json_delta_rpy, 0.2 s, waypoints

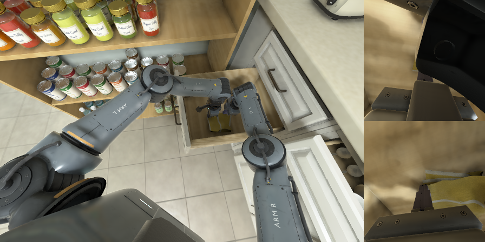R 644 -36 471, 3 13 -99, -85 -51 -9, 0. L 572 40 466, -1 -6 -100, -79 -61 4, 0. Base. Head 31 69. Camera 208 29 1185, 31 19 -93, 52 -85 0

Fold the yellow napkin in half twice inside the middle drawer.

{"right": {"position": {"x": 0.2, "y": -2.2, "z": -6.0}, "rotation": {"roll": 0.0, "pitch": -0.1, "yaw": -0.1}}, "left": {"position": {"x": -1.1, "y": 0.0, "z": -2.2}, "rotation": {"roll": 0.1, "pitch": 0.2, "yaw": 0.0}}}
